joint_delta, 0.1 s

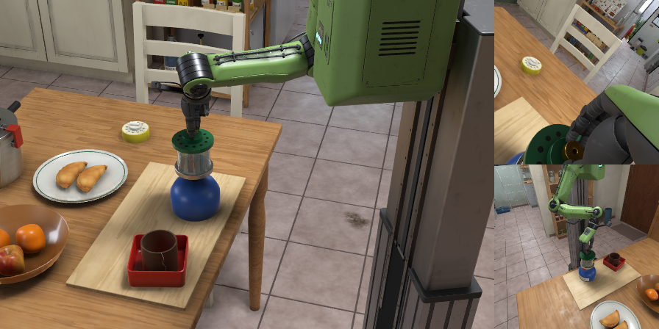R joints -15 36 113 -105 107, 310 -427 249, 2 1 -100, -16 -99 -1, 18, tips 15 30 124, 24 63 125, 6 62 125, -10 41 57. Torso joints 939. Base. Camera 395 953 1086, -13 -82 -56, -99 15 1

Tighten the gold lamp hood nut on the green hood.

R534481472438625485t503511497i499492498m500494498r500500500 B500500500
